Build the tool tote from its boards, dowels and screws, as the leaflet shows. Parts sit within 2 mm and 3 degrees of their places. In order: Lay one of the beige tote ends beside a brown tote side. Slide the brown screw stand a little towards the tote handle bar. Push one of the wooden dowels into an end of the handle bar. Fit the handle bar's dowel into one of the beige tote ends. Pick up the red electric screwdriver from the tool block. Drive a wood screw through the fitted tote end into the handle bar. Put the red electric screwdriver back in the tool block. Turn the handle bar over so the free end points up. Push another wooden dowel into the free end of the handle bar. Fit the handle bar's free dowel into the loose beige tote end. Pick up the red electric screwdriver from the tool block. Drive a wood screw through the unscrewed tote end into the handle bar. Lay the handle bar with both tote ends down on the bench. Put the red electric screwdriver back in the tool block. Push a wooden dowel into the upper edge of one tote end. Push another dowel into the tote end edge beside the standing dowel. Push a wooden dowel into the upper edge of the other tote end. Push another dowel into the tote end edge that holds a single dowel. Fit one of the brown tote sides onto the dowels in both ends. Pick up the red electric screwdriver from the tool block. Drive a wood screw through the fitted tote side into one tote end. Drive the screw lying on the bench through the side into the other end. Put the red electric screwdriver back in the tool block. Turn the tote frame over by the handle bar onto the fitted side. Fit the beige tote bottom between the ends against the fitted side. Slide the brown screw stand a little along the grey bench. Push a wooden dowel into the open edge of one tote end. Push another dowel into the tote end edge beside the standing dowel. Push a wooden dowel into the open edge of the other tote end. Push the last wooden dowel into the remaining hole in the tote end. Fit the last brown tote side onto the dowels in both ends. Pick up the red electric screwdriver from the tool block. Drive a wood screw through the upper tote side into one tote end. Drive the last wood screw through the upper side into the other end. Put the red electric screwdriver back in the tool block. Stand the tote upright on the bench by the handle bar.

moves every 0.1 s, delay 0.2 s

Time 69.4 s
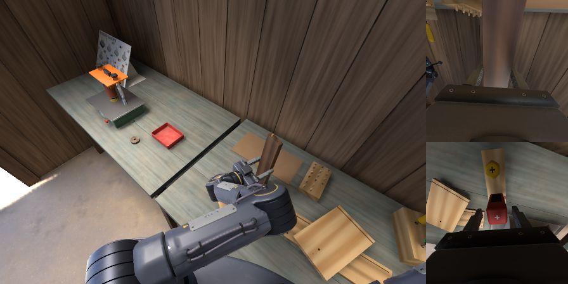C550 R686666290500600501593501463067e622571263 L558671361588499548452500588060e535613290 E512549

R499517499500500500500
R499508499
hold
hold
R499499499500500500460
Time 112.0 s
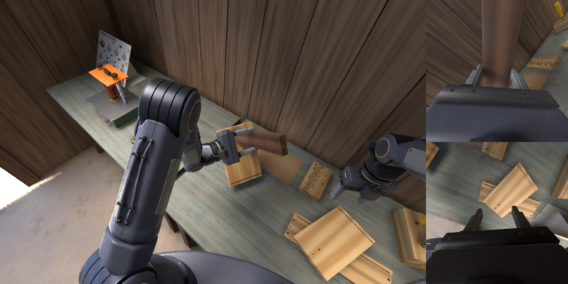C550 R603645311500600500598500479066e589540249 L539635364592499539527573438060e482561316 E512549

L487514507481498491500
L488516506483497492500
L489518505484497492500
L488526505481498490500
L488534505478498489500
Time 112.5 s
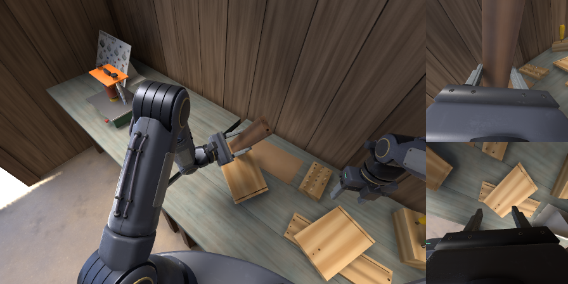C550 R603645311500600500598500479066e589540249 L533643368590500544540542419060e477568323 E512549

L488537505480497490500
L491535504484497492500
L494530502489499495500e499529514
L497521500495500498500e503521508
L499510499499500499500
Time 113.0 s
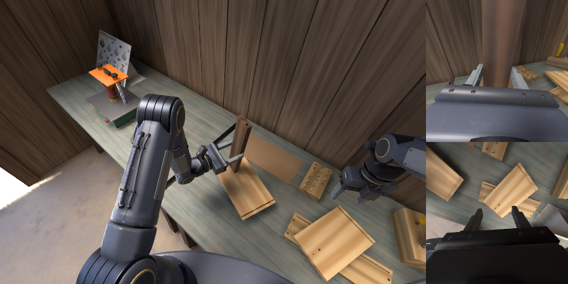C550 R603645311500600500598500479066e589539249 L528661371588500548548505412060e473585334 E512549

hold
L500498499
L500498499499500499500
hold
L499498499499500498500
hold
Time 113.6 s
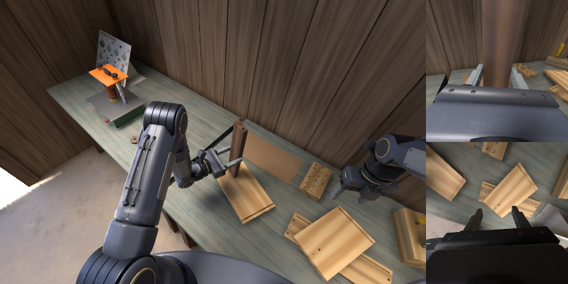C550 R603645311500600500598500479066e589540249 L528666371588500548548503412060e474588335 E512549

L499498499499500499500
hold
L500498499499500499500
hold
L499500499
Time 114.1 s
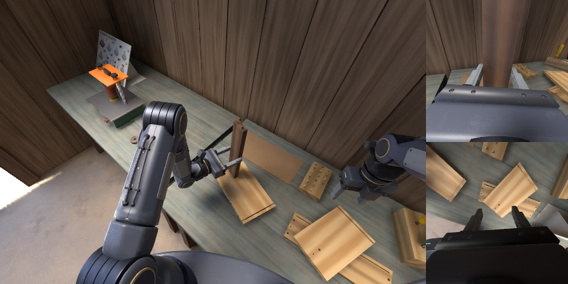C550 R603645311500600500598500479066e589540249 L528666371588500548548502412060e474588335 E512549

L499505499498499498500
L499508499498498498500
L500507499
L499504499499500499500
hold
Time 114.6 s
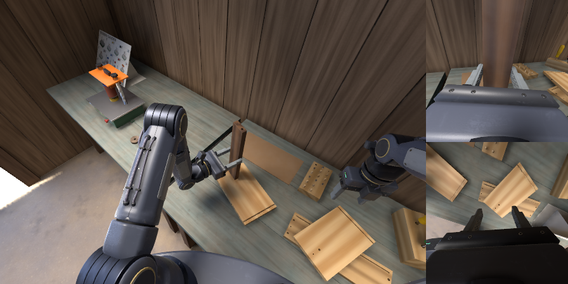C550 R603645311500600500598500479066e589540249 L528668371587500549549500413060e474591336 E512549

hold
R504507509500500500493
R510515519500500500482
R516524529
R520530536500500500472
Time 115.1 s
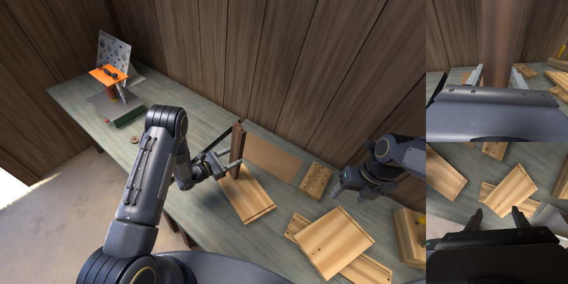C550 R605647314500600500598500479066e590541255 L528669371587499549549500413060e474591336 E512549

R522533541
R524535543501500499482
R522532539
R519528534501500499494
R516523529
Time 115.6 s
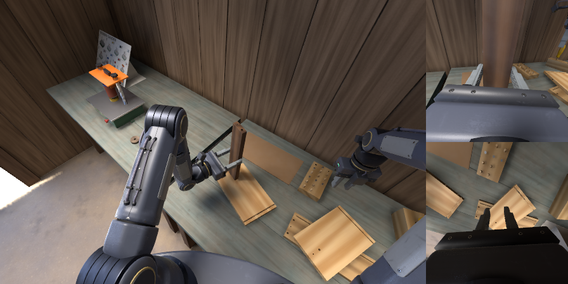C550 R616664334500600500598500480029e597556279 L528669371587499549549500413060e474591336 E512549

R515521527500500500497
R517525531
R520530538
R522532539
R521531537
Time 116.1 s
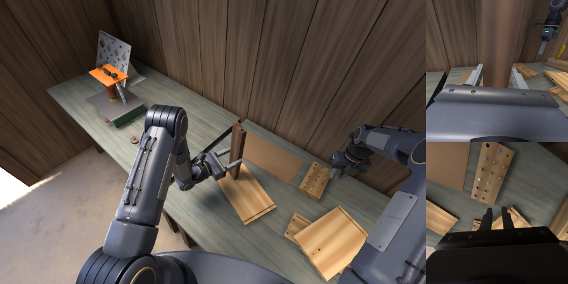C550 R626678351500600499598500480020e602576294 L528669371587499549549500413060e474591336 E512549

R516526529
R511522521
R505519511
R501518503
R500510499
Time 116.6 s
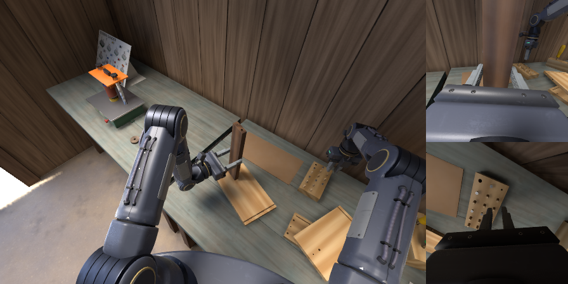C550 R634693367500600499598500480020e603600304 L528669371587499549549500413060e473591336 E512549

R500502499
hold
hold
R499506499
R499513499
R499516498
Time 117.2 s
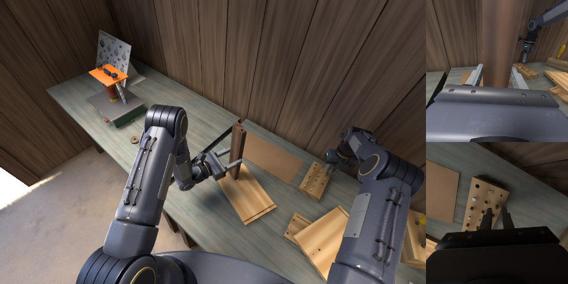C550 R635697367500600500598500480020e604603305 L528669371587499549549500413060e474591336 E512549

R500512499
R499507499
hold
hold
R499499499500500500480
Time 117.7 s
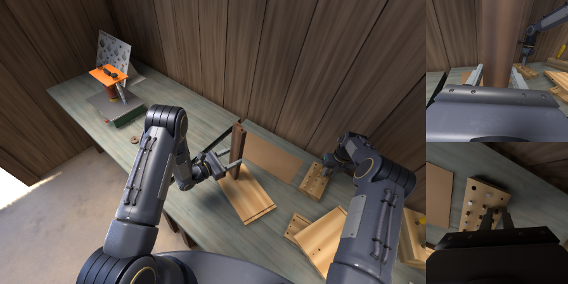C550 R635704367500600500598500480020e604607305 L528669371587499549549500413060e473591336 E512549

hold
hold
hold
hold
hold
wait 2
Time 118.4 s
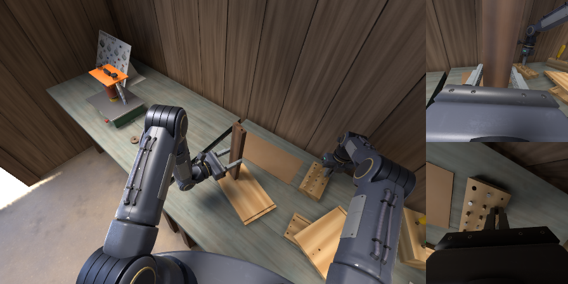C550 R635704367500600499598500480006e604607305 L528669371587499549549500413060e474591336 E512549

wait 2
R500487499
R499474499
R498466499
R496466499
R490468499
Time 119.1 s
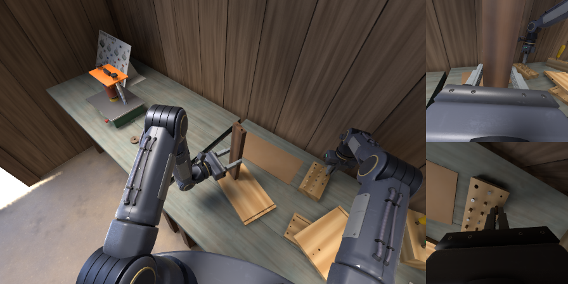C550 R635695367500600500598500480006e604600304 L528669371587499549549500413060e474591336 E512549

R480472499
R468472499
R459469499
R452464500
R449462500500500500500
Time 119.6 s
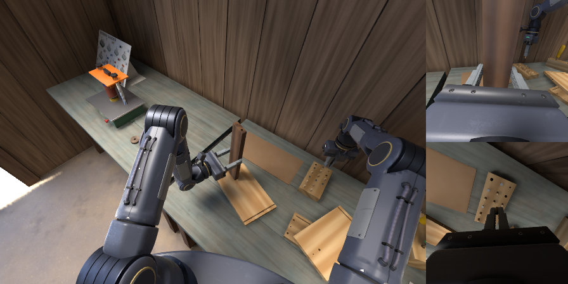C550 R622679367500600500598500480006e598583302 L528669371587499549549500413060e473591336 E512549

R447462499
R447462499
R446461499
R447462499
R452465499
